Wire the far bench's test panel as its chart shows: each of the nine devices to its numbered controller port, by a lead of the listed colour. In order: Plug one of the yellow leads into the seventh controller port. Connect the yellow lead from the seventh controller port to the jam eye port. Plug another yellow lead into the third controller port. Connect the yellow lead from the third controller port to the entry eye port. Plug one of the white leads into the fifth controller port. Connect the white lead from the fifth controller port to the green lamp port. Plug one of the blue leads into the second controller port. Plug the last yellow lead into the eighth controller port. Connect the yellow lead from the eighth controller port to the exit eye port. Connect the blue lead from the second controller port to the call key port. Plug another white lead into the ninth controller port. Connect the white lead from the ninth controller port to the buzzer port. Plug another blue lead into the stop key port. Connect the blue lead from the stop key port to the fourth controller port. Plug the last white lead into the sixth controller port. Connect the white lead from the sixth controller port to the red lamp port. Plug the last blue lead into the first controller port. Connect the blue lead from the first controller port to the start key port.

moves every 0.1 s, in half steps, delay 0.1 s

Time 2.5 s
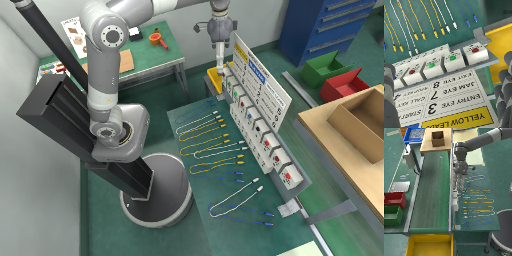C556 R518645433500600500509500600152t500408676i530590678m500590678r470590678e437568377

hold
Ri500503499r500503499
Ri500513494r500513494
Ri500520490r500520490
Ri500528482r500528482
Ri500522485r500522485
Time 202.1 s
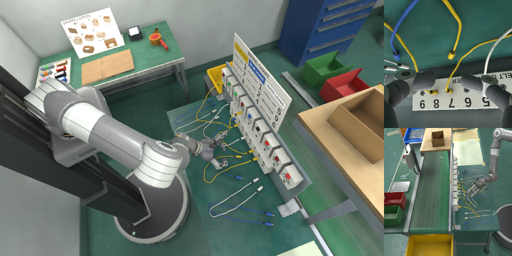C556 R519743360574567506501490599034t500470658i530623658m500527660r470622659e469618298

R519512512
hold
R500500500
R500500500
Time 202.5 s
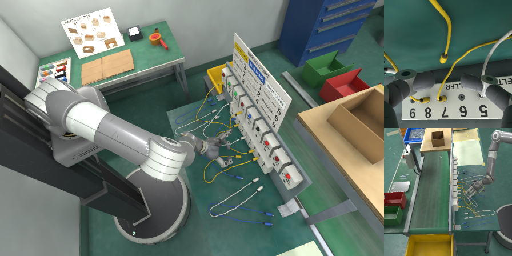C556 R525748364574566508500489599034t500470658i530623658m500527660r470622659e471621302

R504504500t500504500i500501499m500496500r500502498
R522524500500498500500t500505500m500495500
R539542500m500495500e503532518
R539546500500498500500t500504500i500502498m500495500r500503497
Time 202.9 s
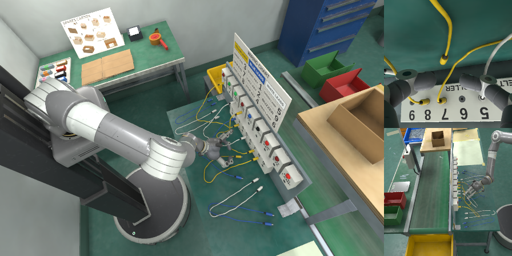C556 R527750364574566509499488599029t500473658i530623659m500525660r470622660e471622304

R527538498500496500500m500495500
R515524499t500503500m500495500
R504514500t500503500m500495500
Rt500504500m500495500
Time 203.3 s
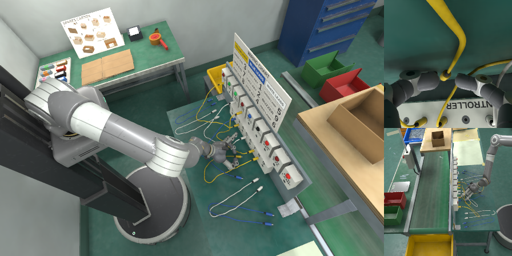C556 R534758364574566510497488599020t500476658i530623659m500519660r470621660e472628308

Rt500504500m500495500
Rt500504500m500495500
Rt500504500m500495500
Rt500504500m500495500
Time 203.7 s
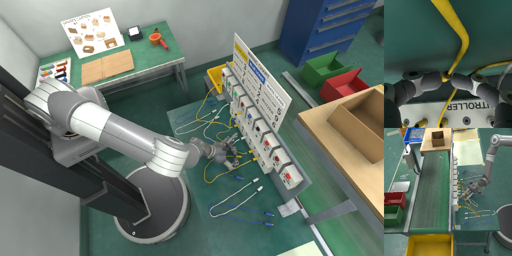C556 R534758364574566511497488599010t500480658i530624658m500514660r470621660e472628307

Rt500504500m500495500
Rt500499500m500499500
Rt500507496i500499501m500488493r500502498
R498498501t500513492i500496504m500478485r500498501
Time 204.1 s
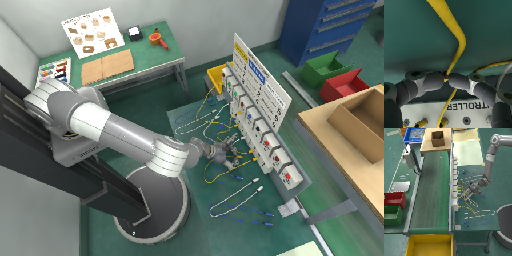C556 R534758364574566511497488599005t500482658i530623658m500511661r470621660e472628307

R496488501t500515491i500493506m500477484r500495504
R487478501t500516491i500491507m500476484r500495504
R478470500t500517490i500492506m500476483r500496503
R465462498t500514492i500492506m500480487r500496503e493478475
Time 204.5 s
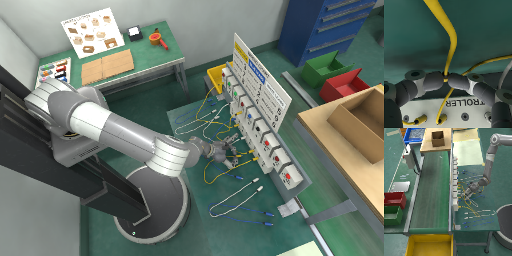C556 R533756365574566510497488599005t500482659i530618663m500510660r470613667e472626307

R457464499t500511494i500492505m500483491r500496503
R470478499i500492505m500483490
Rt500513492i500494504m500481488
Ri500493504r500499501
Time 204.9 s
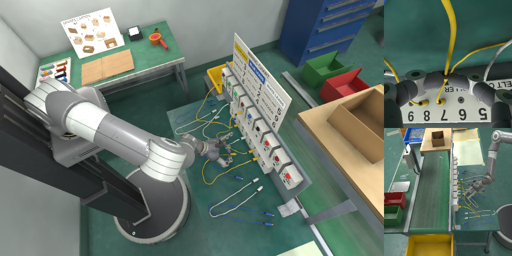C556 R525749364574566510497488599004t500482659i530607670m500510661r470609670e471621302

Rt500510494m500485491
R497496499i500497502
R492476490500496500500i500497501
R487454477498492501500e494444472
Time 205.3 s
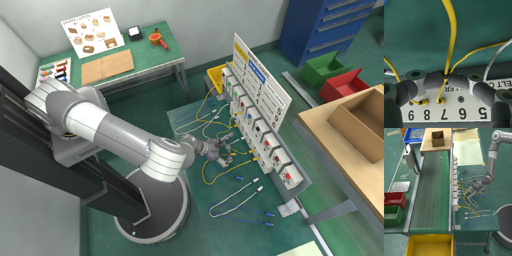C556 R525749364574566510497489599004t500482659i530601674m500510661r470606671e471621302

R486434463498488501500t500511494i500499500m500484490e485424461
R488424451499486503500t500513492i500497501m500481487
R498426439499484503500t500515491i500496501m500478485
R509434428498484501500t500516490m500476483e462406457
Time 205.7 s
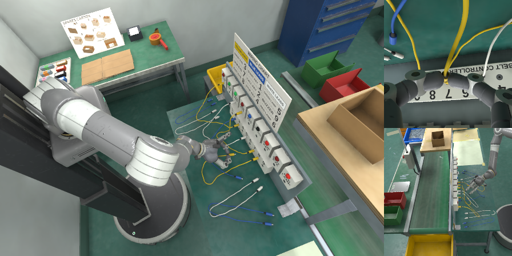C556 R522735356573567515489490599004t500482659i530599674m500510661r470606672e468604295

R520438422498484501500t500518489i500498501m500473481e457412459
R525442418497484503500t500520487m500471478e450420459
R531446418497484503500e448434460
R540452421498484501500
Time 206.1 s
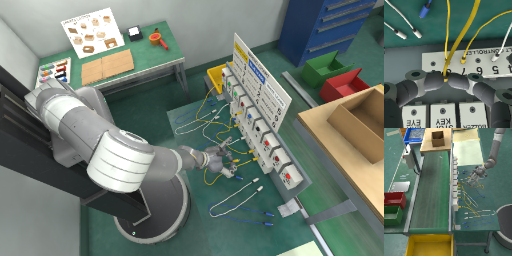C556 R525723342570568522478491597004t500482659i530595676m500510661r470606672e459585286

R557458429498482501500i500499500
R571468439499484503500
R577480460499490503500
R575488484498494501500
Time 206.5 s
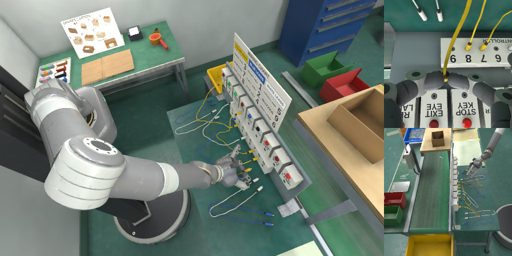C556 R537712325565570530465493593004t500482659i530594676m500510661r470606672e449579278

R562490504500496500500
R544494513
R522496507t500518488m500473480
Rt500515490i500497501m500478485r500500499
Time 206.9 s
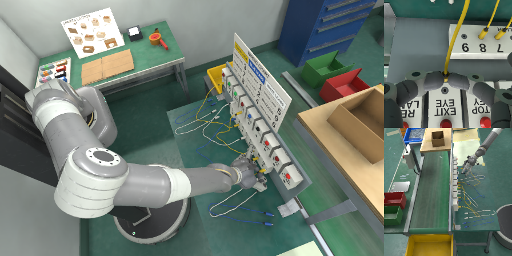C556 R551710324563570532462493592004t500482659i530594676m500510661r470606672e450584277

Rt500512493i500495502m500483489r500499501
Rt500510494i500497502m500485491r500501500
Ri500500501
R501498502i500502499r500503498
